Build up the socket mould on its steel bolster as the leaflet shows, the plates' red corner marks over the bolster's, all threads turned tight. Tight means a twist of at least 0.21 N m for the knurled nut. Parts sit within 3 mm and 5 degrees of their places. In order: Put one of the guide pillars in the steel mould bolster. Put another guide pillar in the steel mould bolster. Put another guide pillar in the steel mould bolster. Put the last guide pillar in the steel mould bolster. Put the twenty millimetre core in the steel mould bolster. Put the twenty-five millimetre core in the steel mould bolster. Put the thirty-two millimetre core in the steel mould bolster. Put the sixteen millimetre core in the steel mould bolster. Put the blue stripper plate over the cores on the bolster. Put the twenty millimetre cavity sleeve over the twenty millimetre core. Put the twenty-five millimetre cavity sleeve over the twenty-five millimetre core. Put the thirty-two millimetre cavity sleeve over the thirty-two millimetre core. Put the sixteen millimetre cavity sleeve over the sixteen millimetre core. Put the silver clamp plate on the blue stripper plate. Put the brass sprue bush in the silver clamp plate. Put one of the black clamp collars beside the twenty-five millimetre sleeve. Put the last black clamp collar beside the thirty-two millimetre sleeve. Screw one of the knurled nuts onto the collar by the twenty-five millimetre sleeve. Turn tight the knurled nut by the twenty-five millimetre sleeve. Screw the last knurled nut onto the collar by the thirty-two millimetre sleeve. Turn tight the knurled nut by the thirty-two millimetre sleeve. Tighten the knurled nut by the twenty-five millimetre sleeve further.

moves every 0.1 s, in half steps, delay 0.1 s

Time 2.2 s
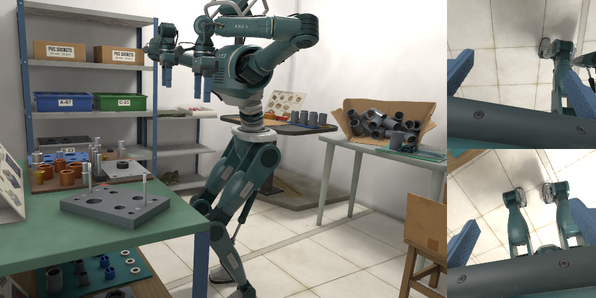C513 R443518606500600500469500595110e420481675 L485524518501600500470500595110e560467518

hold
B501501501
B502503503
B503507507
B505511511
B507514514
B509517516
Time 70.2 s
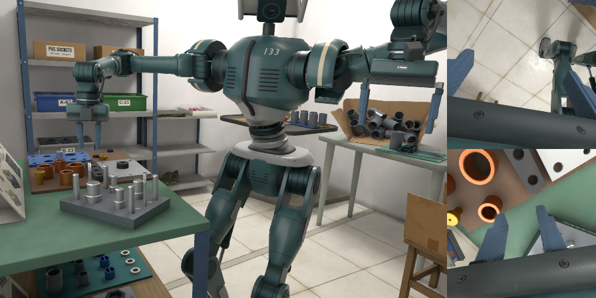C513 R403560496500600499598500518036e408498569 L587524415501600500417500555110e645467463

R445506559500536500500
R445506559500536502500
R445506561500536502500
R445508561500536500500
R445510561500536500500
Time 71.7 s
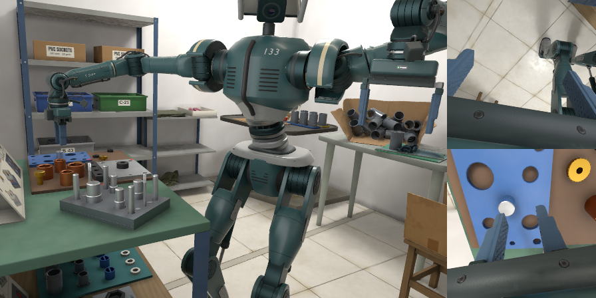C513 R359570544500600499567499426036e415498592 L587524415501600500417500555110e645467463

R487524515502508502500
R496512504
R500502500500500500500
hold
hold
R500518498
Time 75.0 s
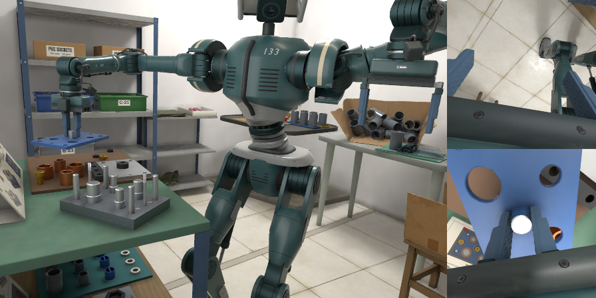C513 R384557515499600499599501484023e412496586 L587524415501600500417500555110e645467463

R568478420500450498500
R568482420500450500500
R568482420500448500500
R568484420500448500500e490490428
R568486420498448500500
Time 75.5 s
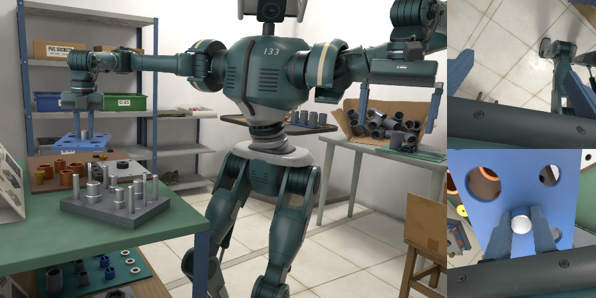C513 R403552493500600500594500533023e408496570 L587524415501600500417500555110e645467463

R568486420498448498500
R568490420500448498500
R568492420500448500500
R570494418500450500500
R570496420498450500500
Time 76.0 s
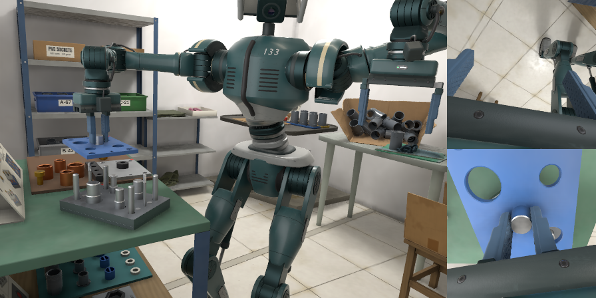C513 R421550471500600500566500575023e407495547 L587524415501600500417500555110e645467463

R566502424498450500500e522498419
R558508431500454500500e526498423
R543514450500468500500e523502441
R526516471498482500500
R509512487498492500500
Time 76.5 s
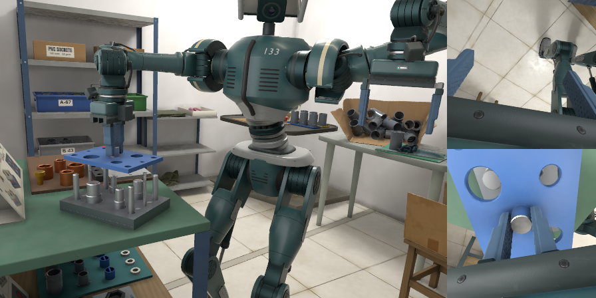C513 R436553454500600500534500594023e413495525 L587524415501600501417500555110e645467463

R502506498
R500504502
hold
hold
hold
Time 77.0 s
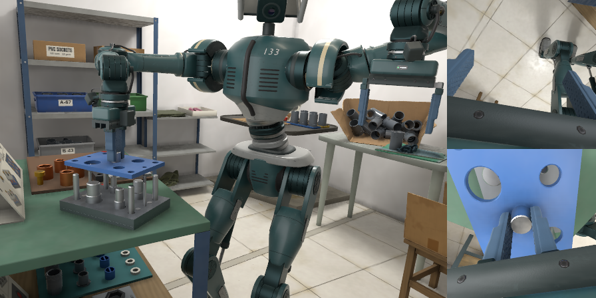C513 R437556452500600499530501595023e414497524 L587524415501600500417500555110e645467463

R500496500
R500498500
R502504500
R502514500
R500520500
R500522500
R500520500
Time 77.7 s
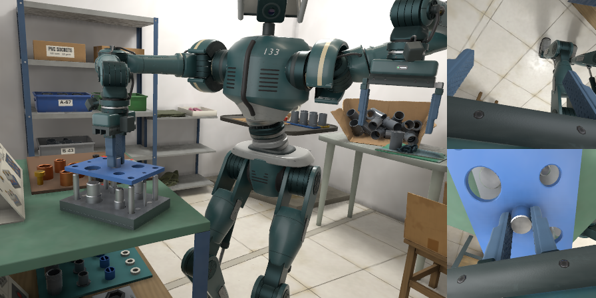C513 R437559452500600499530500595023e414498523 L587524415501600501417500555110e645467463

R502514500
R502504500
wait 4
R500494500
hold
R500494500
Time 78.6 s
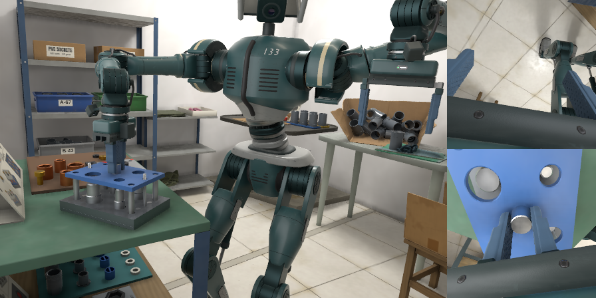C513 R437563452500600499530501595023e414500523 L587524415501600501417500555110e645467463

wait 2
R500512500500498500500
R500530500
R500542502502500500500
R500540500
R502534500
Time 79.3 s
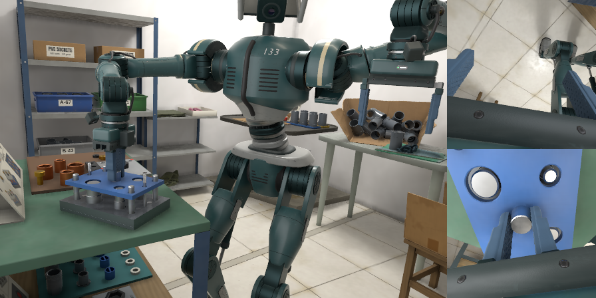C513 R437569452501600500530500595023e414503523 L587524415501600501417500555110e645467463

R502524500
R500520502
R500518502
R500510500
hold
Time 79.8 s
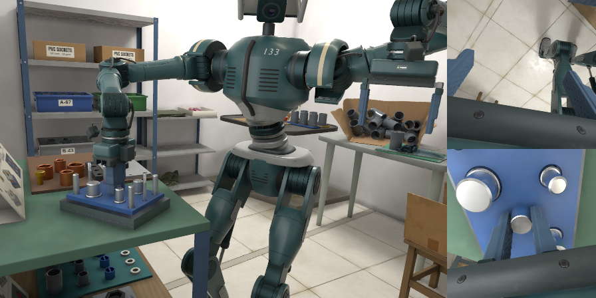C513 R437578452501600500530500595023e415507522 L587524415501600500417500555110e645467463

hold
R500502500500500500510
R500502500500500500509
hold
hold
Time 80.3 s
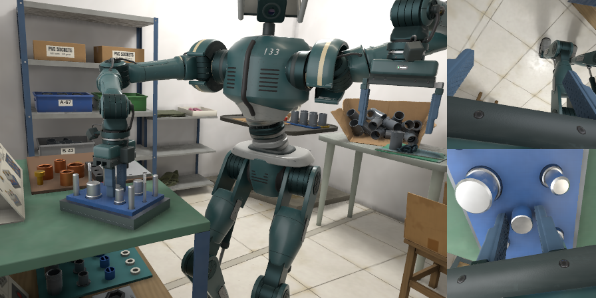C513 R437578452500600499530501595033e415507522 L587524415501600500417500555110e645467463

R500496502
R500476502
R498450502
R486428509500504500500
R471418522500508500519
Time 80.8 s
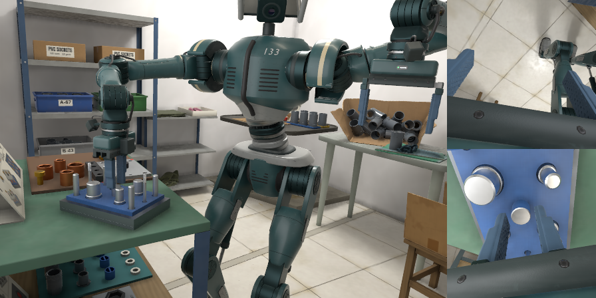C513 R437571452500600500530500595032e415505523 L587524415501600500417500555110e645467463

R448430539500512500500
R431452552500516500500
R421478558502520500500
R417496560502522500500e482490571
R417510560500522500500
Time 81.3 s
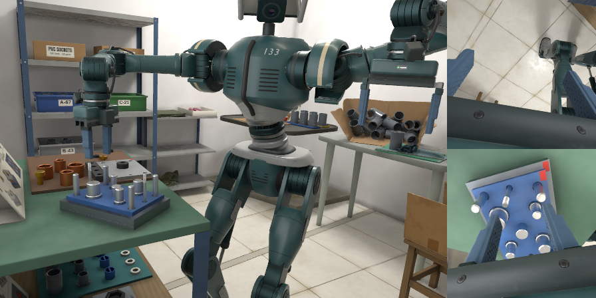C513 R420557465500600499544500590051e409498537 L587524415501600501417500555110e645467463

R417518558500520500500
R419528558500520500500
R423536556500520502500
R429544552500518502500
R438546545500514500500
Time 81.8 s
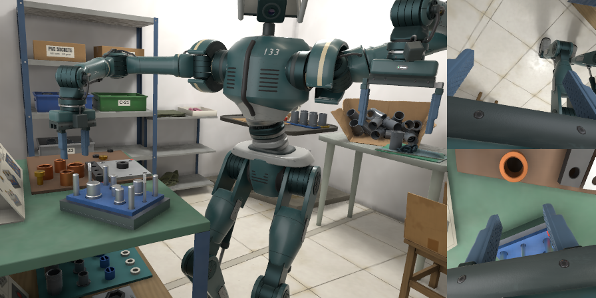C513 R398564481500600499561501579051e407499554 L587524415501600500417500555110e645467463

R460544530500510500500
R481536515
R494520504
hold
hold
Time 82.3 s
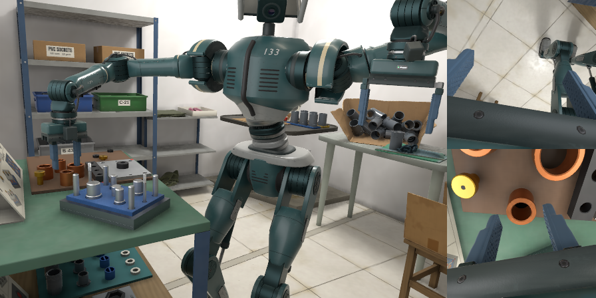C513 R390573487500600499565501576051e407503559 L587524415501600500417500555110e645467463

R502518498
R502534498502502500500
R500538500
R500530500500500500460
R500518500498500502460
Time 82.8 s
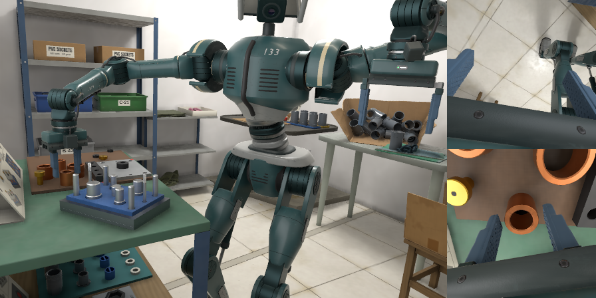C513 R390579486500600500566500575051e407505557 L587524415501600500417500555110e645467463

R500508500500500500460
R500502500500500500460
hold
hold
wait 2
R500472500e498484504
